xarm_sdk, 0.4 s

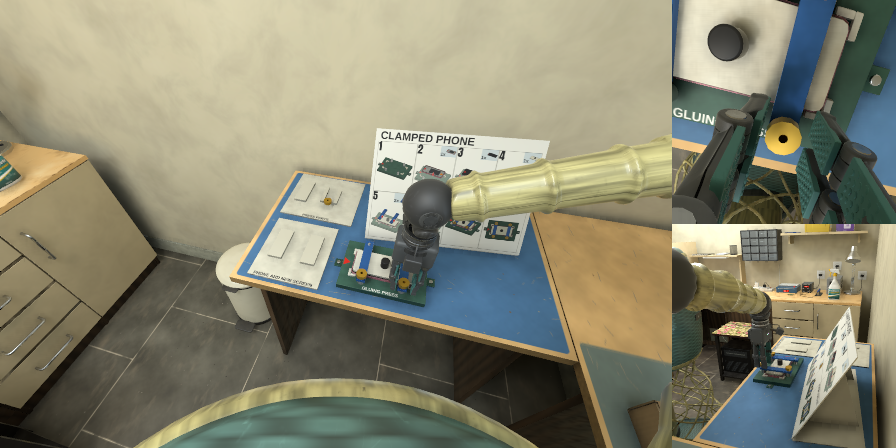R 496 -159 65, 0 0 -100, -30 -96 0, 33. Base. Head 0 46. Camera 131 -1 621, 70 0 -72, 0 -100 0
arm.set_servo_cartesian([495.5, -159.0, 65.4, 179.9, -0.2, -17.2])
arm.set_gripper_position(248)
base.move(0.0, 0.0, 0.0)
head.move(0.0, 45.7)

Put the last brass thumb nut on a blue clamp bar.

arm.set_servo_cartesian([499.7, -155.2, 77.7, 179.8, 0.0, -16.8])
